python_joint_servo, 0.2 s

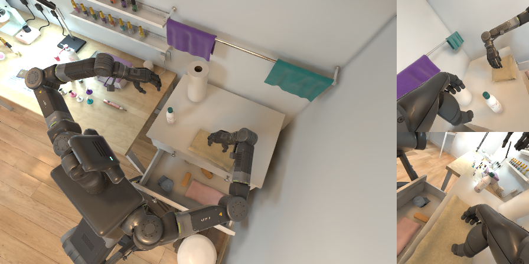R joints 79 33 -66 70 108 -89 -69, 525 -151 364, -8 -2 -100, -26 97 0, 63, tips 15 8 125, 21 86 126, 4 86 126, -12 87 122, -28 87 109. L joints 115 78 -85 123 101 -53 8, 443 224 579, 21 -23 -95, -73 61 -31, 56, tips 15 -11 124, 21 -82 125, 4 -82 125, -13 -83 122, -28 -85 109. Torso joints 217. Base. Camera 148 -302 1397, 33 25 -91, 69 -73 5
right.servo_j([1.373, 0.581, -1.160, 1.214, 1.880, -1.559, -1.212])
right.gripper.move(0.063)
right.move_thumb(0.015, 0.008, 0.125)
right.move_index(0.021, 0.086, 0.126)
right.move_middle(0.004, 0.086, 0.126)
right.move_ring(-0.012, 0.087, 0.122)
right.move_little(-0.028, 0.087, 0.109)
left.servo_j([2.008, 1.367, -1.477, 2.142, 1.766, -0.919, 0.145])
left.gripper.move(0.056)
left.move_thumb(0.015, -0.011, 0.124)
left.move_index(0.021, -0.082, 0.125)
left.move_middle(0.004, -0.082, 0.125)
left.move_ring(-0.013, -0.083, 0.122)
left.move_little(-0.028, -0.085, 0.109)
torso.move(0.217)
base.move(0.000, 0.000, 0.000)

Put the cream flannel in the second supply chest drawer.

right.servo_j([1.351, 0.580, -1.162, 1.216, 1.868, -1.538, -1.214])
right.gripper.move(0.064)
right.move_thumb(0.015, 0.007, 0.125)
right.move_index(0.021, 0.087, 0.126)
right.move_ring(-0.012, 0.086, 0.122)
right.move_little(-0.028, 0.086, 0.109)
left.servo_j([2.007, 1.367, -1.477, 2.142, 1.765, -0.918, 0.146])
